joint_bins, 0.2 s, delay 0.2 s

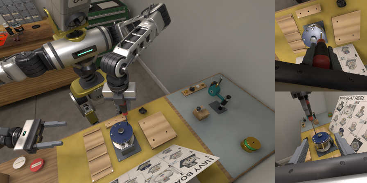R joints 92 101 -110 124 -8 38 -101, 366 -240 237, 44 88 -18, 89 -45 0, 66. L joints 118 12 -106 88 118 -82 32, 425 2 255, 0 0 -100, 63 78 0, 29. Torso joints 473. Base. Camera 716 -120 692, -55 37 -75, 60 80 -5

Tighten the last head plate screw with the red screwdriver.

128 128 128 128 128 128 128 152 122 129 136 129 122 122 48 0 128 128 128 128
